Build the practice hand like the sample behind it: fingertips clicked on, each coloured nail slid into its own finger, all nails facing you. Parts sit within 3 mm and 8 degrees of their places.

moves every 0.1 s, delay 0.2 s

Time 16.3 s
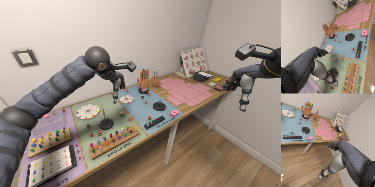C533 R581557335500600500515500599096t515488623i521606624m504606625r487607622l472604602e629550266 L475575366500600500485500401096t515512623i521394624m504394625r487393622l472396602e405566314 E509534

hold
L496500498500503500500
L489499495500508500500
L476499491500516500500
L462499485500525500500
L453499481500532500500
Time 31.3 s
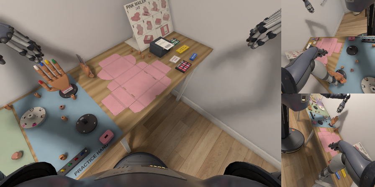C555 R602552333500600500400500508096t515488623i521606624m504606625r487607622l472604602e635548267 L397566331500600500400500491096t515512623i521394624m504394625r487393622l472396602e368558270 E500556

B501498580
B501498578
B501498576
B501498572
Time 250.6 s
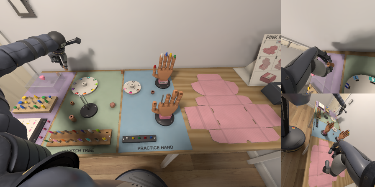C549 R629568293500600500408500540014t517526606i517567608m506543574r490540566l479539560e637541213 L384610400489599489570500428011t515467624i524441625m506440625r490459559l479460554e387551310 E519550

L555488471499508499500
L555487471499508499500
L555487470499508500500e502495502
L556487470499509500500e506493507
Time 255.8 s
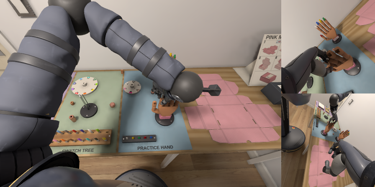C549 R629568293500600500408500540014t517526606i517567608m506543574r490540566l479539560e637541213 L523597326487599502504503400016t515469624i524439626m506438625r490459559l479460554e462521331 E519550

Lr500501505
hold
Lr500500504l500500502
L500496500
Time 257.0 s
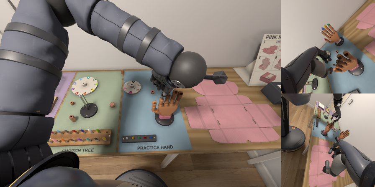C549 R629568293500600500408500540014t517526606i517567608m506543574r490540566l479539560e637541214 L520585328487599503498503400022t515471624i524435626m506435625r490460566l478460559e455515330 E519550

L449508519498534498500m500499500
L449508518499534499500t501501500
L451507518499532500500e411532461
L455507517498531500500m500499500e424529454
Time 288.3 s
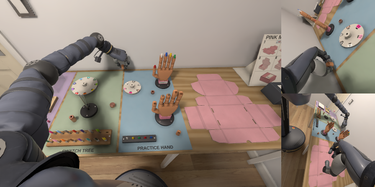C549 R629568293500600500408500540014t517526606i517567608m506543574r490540566l479539560e637541213 L471617409503595531400500510013t515467625i523438625m506440625r490459560l478460554e415566329 E519550

L540499454499515499500e496501498
L541500454499515499500
L541500454500515500500
L541500453500515500500
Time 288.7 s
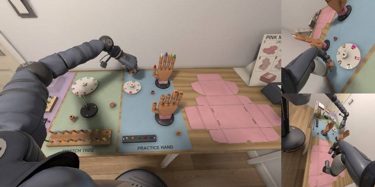C549 R629568293500600500408500540014t517526606i517567608m506543574r490540566l479539560e637541213 L490616388510595529406500533013t515467625i523438625m506440625r490459560l478460554e411566327 E519550

L541500453499515500500
L540501454499515500500e515503506
L539503456499514499500e517501507
L533507463500512499500
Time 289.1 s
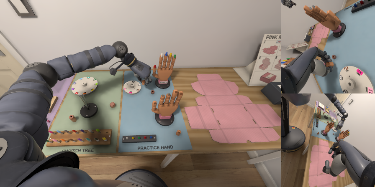C549 R629567293500600500408500540014t517526606i517567608m506543574r490540566l479539560e637541214 L507616370515595527414499551013t515467625i523438625m506440625r490459560l478460554e414567328 E519550

L525513472500509500500
L514520484500505500500
L505524494
L500523499
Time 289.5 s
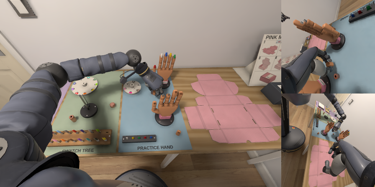C549 R629568293500600500408500540014t517526606i517567608m506543574r490540566l479539560e637541214 L520621355519595524423499564013t515467625i523438625m506440625r490459560l478460554e421569331 E519550

L500518500
L500511500
L500506499
L500504500
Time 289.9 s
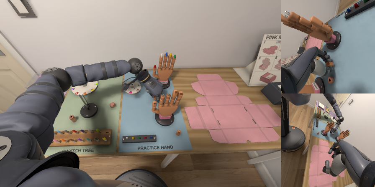C549 R629568293500600500408500540014t517526606i517567608m506543574r490540566l479539560e637541213 L520630354520595524424500565013t515467625i523438625m506440625r490459560l478460554e423575330 E519550

L500504500
hold
L499501500
hold
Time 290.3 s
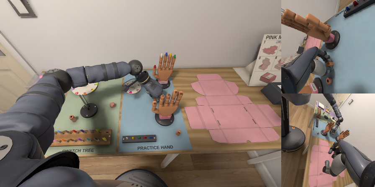C549 R629568293500600500408500540014t517526606i517567608m506543574r490540566l479539560e637541213 L521631354520595524424500565013t515467625i523438625m506440625r490459560l478460554e423575330 E519550

hold
Lt500495498i500503499m500502499
Lt500498500i500501500m500501500
Lt500501500i500499500m500499500
Lt500502500i500497500m500498500
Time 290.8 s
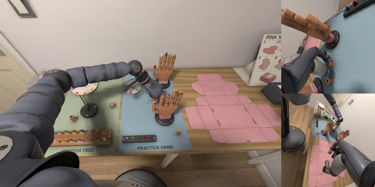C549 R629568293500600500408500540014t517526606i517567608m506543574r490540566l479539560e637541213 L520631354520595524424500565014t515467625i524438625m506440625r490459560l478460554e423575330 E519550

Lt500503500i500496500m500496500
Lt500504500i500495500m500495500
Lt500506500i500496500m500494500r500500502l500500502
Lr500502503l500500503
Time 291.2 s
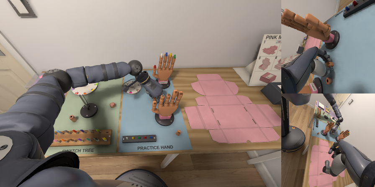C549 R629568293500600500408500540014t517526606i517567608m506543574r490540566l479539560e637541213 L520631354520595524424500565018t515470625i524436625m507437625r490459560l478460554e423575330 E519550

Lt500502500r500502503l500500503
Lr500501503
R499500500 L500499500l500500502
R493503501501497500500 L500493500r500500502
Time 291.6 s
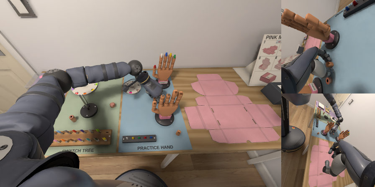C549 R629568293500600500408500540014t517526606i517567608m506543574r490540566l479539560e637541213 L520631354520595524424500565028t515475625i524432625m507432625r490461563l478460557e423575330 E519550

R485508502503493500500 L500484500r500499502
R471515503506486500500 L500469500l501501502e498484504
R459521505509480500500t500499501i499501500 L500456500e497478505
R449526506511476499500 L500446500e497475505
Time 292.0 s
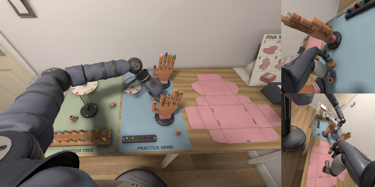C549 R624570294500600503406499533014t517526606i517567608m506543574r490540566l479539560e637542213 L520627354520595524424500565028t515475625i524432625m507431625r490460565l478460558e422574330 E519550

R444528507512474500500i500501500 L499440500e499474505
R443529508512473501500 L492440501499499501500e496473503
R443530508512472502500 L484445501498498501500e489476499
R443530508512472503500 L472454501497496501500e482478495
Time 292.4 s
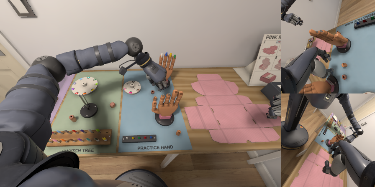C549 R602581297497598519400498496015t517526607i517568608m506543574r490540566l479539560e638543215 L520602354520595524424500565028t515475625i524432625m507431625r490460566l479461560e421564332 E519550

R443530508511473504500 L463463502496494502500
R444530509511473505500e496502540 L462475502496494503500
R444530509511472506500 L467485502497495502500
R445530509510472507500 L476492502498496502500
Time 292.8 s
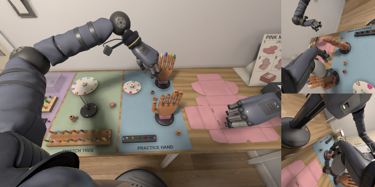C549 R576595301482593531410497456015t517525607i517568608m506543574r490540566l479539560e638544227 L507584355516596521419501559028t515475625i524432625m507431625r490460566l479461560e414554330 E519550

R447531509509473508500 L482496502498497501500
R452533509508476508500e483518548 L476495502497496502500
R459535507507480506500 L465493502497495502500
R474535504505488503500 L452490502496493502500
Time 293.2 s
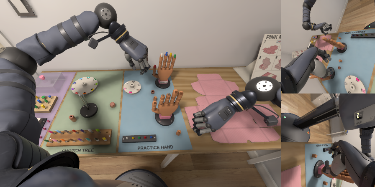C549 R549610305457585531439498420015t517525607i517568608m506543574r490540566l479539560e631551253 L494580355512598518415501553028t515475625i524432625m507431625r490460566l479461560e404552325 E519550

R489533501502495502500 L443488502494491503500e469495477
R498524500501499501500 L440486503494490504500e471492474
R501516499 L441487503494490504500e473495474
R501510500 L440487504494491503500e477497475
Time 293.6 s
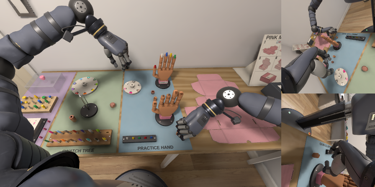C549 R542623306450582529449499414015t517525607i517568608m506543574r490540566l479539560e627558260 L474576356507599513410501544028t515475625i524432625m507431625r490460566l479461560e395551317 E519550

R500505500 L440487504494491502500e481497478
R500502500 L445488504494491502500e485497481
L452490503495493503500
L466493502497495502500
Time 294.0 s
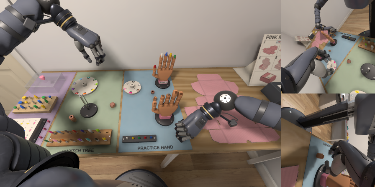C549 R542626306450582529449500414015t517525607i517568608m506543574r490540566l479539560e627561261 L448570357503600505405501530028t515475625i524432625m507431625r490460566l479461560e384549306 E519550

L480496501498497502500
L491498501
hold
L501500500500500500500
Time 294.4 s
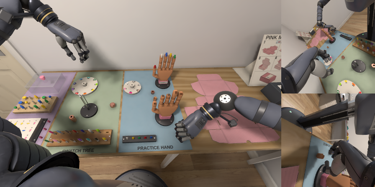C549 R542627306451582529449500414015t517525607i517568608m506543574r490540566l479539560e627561261 L434568358500600500403500524028t515475625i524432625m507431625r490460566l479461560e381549302 E519550

R500500500
hold
R500504500
R500508501500499500500
R500514501
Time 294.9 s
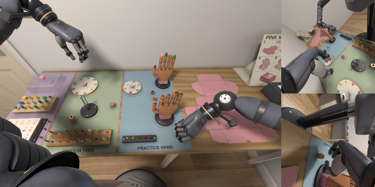C549 R542627306451582529449500414015t517525607i517568608m506543574r490540566l479539560e627561261 L434568358500600500403500524028t515475625i524432625m507431625r490460566l479461560e381548302 E519550

R500518501t500501500i500499500
R499516500t500504499i500497499m500500499r500500499l500500499
R499511499t500501500i500499500m500500501r500500501l500500499
R500505500l500501500
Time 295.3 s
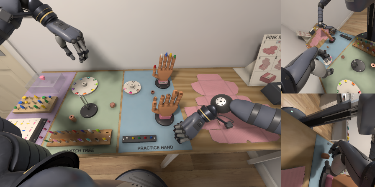C549 R542633306450582529450500414014t517526607i517568608m506543574r490540566l479539560e625564262 L434568358500600500403500524028t515475625i524432625m507431625r490460566l479461560e381548302 E519550

Rm500500501r500500501l500500501
hold
Rt501504500i501496500
Rt501505500i501495500
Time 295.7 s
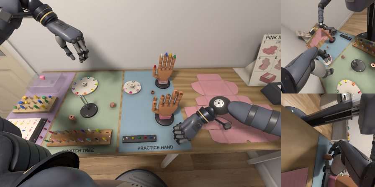C549 R542635306450582529450500414013t517527607i517567608m507543574r490540566l479539560e625566262 L434568358500600500403500524028t515475625i524432625m507431625r490460566l479461560e381548302 E519550

Ri501495500
Rt500499499i500500499
Rt500501498i500499499m500500498r500500498l500500498
Rm500500497r500500497l501500497
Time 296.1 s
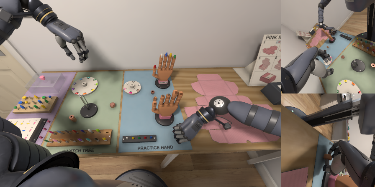C549 R542635306450582529450500414008t518530607i518562608m506544574r490540566l479539560e625566262 L434568358500600500403500524028t515475625i524432625m507431625r490460566l479461560e381548302 E519550

Rt500503499i500498500m500500497r500500497
Rt500503499i500498499m500500497r500500497l501500497
Ri500498500m500500497r500500497
Rm500500497
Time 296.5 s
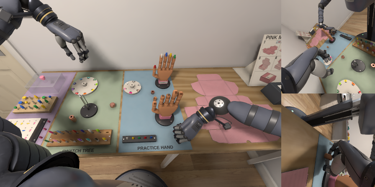C549 R542635306450582529450500414007t518530606i518562607m507544571r490540564l479539557e625566262 L434568358500600500403500524028t515475625i524432625m507431625r490460566l479461560e381548302 E519550

Rt500502500i500498500m500500497r500501498l500501499
Rm500500499
Ri500497499
R500499500r499501500
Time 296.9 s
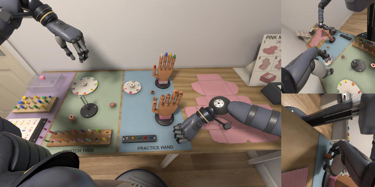C549 R542635306450582529450500414006t518532606i518562608m507544568r491540561l479540555e625566262 L434568358500600500403500524028t515475625i524432625m507431625r490460566l479461560e381548302 E519550

R500493500e501493501
R500484500
R500470500
R500456499e505479496
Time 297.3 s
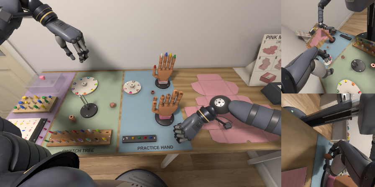C549 R542633306450582529450500414006t518532606i518561608m507544568r490541561l479540555e625564262 L434568358500600500403500524028t515475625i524432625m507431625r490460566l479461560e381548302 E519550

R499446499500499500500e505473496
R497441500500498500500e503473498
R491445500500495500500e497475506 Le500499499
R486453499499492500500e492478513
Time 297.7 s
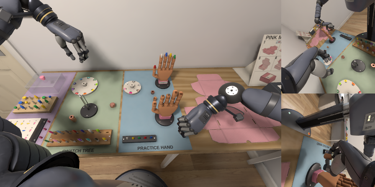C549 R542613306450582529450500413006t518532606i518561608m507544568r490541561l479540555e627556260 L434568358500600500403500524028t515475625i524432625m507431625r490460566l479461560e381549302 E519550

R484468499499491500500
R485482500500491500500t500502499
R484489501500491500500
R483489504500489501500
